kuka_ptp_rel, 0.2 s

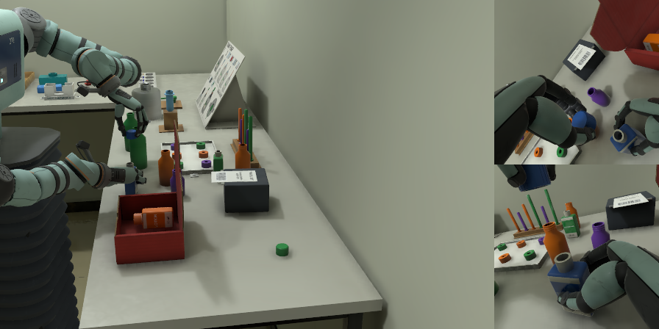R joints 34 43 -72 113 -12 -35 148, 380 14 824, 1 86 -50, 100 -1 0, 24, tips 13 21 104, 17 57 105, 3 57 105. L joints 64 30 -62 128 84 -139 140, 389 16 951, 0 0 -100, -100 6 0, 21, tips 12 -21 105, 18 -54 106, 4 -55 105. Torso joints 263. Base. Camera 690 -1424 1383, 0 94 -34, 100 0 0

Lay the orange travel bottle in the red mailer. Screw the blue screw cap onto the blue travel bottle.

R: PTP_REL {A1 -0.01, A2 -0.01, A3 0.00, A4 -0.05, A5 -0.03, A6 0.05, A7 0.01}
R: GRIP(9.0)
L: PTP_REL {A1 -2.53, A2 -1.58, A3 -2.24, A4 -0.95, A5 -5.02, A6 1.48, A7 -0.99}
L: GRIP(5.8)
L: SET_thumb({thumb_x 0.7, thumb_y -0.9, thumb_z 0.0})
L: SET_middle({middle_x 0.7, middle_y 1.0, middle_z -1.4})
